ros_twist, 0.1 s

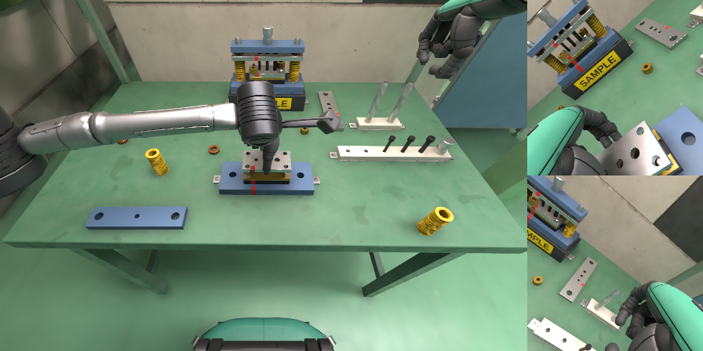R 523 -286 266, 1 0 -100, 100 -2 1, 11, tips 17 28 106, 18 65 108, 7 44 74, -10 40 66, -22 39 59. L 480 -7 87, -1 1 -100, -100 1 1, 52, tips 15 -12 124, 23 -79 125, 6 -79 125, -10 -42 56, -22 -41 51. Base. Head 0 44. Camera 140 0 459, 62 0 -79, 0 -100 0

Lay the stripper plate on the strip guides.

right_twist: {linear: {x: 0.000, y: 0.000, z: 0.000}, angular: {x: 0.00, y: 0.00, z: 0.00}}
right_gripper: {position: 0.012}
right_thumb: {thumb_x: 0.000, thumb_y: 0.000, thumb_z: 0.000}
right_index: {index_x: 0.000, index_y: 0.000, index_z: 0.000}
right_middle: {middle_x: 0.000, middle_y: 0.000, middle_z: 0.000}
right_ring: {ring_x: 0.000, ring_y: 0.000, ring_z: 0.000}
right_little: {little_x: 0.000, little_y: 0.000, little_z: 0.000}
left_twist: {linear: {x: 0.004, y: -0.002, z: -0.022}, angular: {x: 0.00, y: -0.04, z: 0.00}}
left_gripper: {position: 0.037}
left_thumb: {thumb_x: 0.000, thumb_y: 0.000, thumb_z: 0.000}
left_index: {index_x: 0.000, index_y: 0.000, index_z: 0.000}
left_middle: {middle_x: 0.000, middle_y: 0.000, middle_z: 0.000}
left_ring: {ring_x: 0.000, ring_y: 0.000, ring_z: 0.000}
left_little: {little_x: 0.000, little_y: 0.000, little_z: 0.000}
cmd_vel: {linear: {x: 0.000, y: 0.000}, angular: {z: 0.00}}
head: {pan: 0.00, tilt: 0.00}
